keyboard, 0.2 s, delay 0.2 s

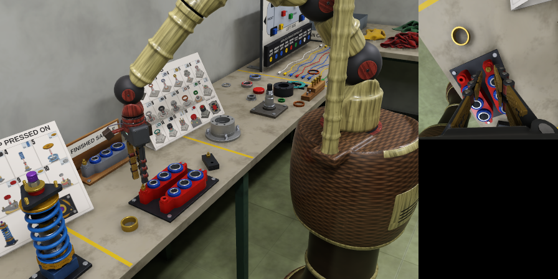R -240 687 1055, 0 100 0, -55 0 84, 26. Base. Camera 799, -2 48 88, 100 5 0

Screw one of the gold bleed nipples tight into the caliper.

> f1 s1 q9
